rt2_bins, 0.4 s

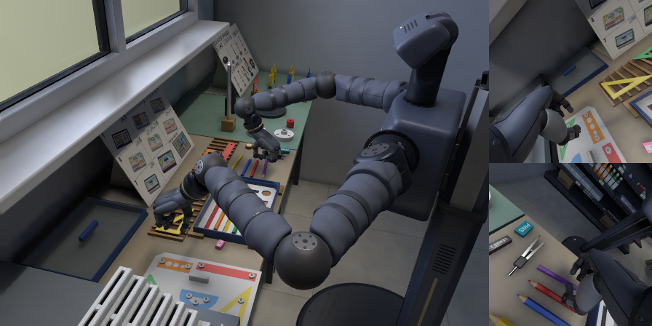R 513 -122 39, 13 4 -99, -94 -30 -14, 8, tips 17 31 107, 18 64 108, 6 44 74, -10 40 66, -22 39 60. L 500 420 131, 0 0 -100, -96 -27 0, 17, tips 15 -24 124, 15 -68 125, 6 -44 73, -10 -40 66, -21 -39 59. Base. Camera -28 1054 816, 40 -75 -52, -87 -49 3

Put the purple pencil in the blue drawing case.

0 128 128 119 128 128 137 233 128 128 128 128 128 128 128 128 128 128 128 128 128 128 128 128 128 128 128 128 128 214 128 128 128 128 127 128 128 128 128 129 128 128 128 128 128 128 128 128
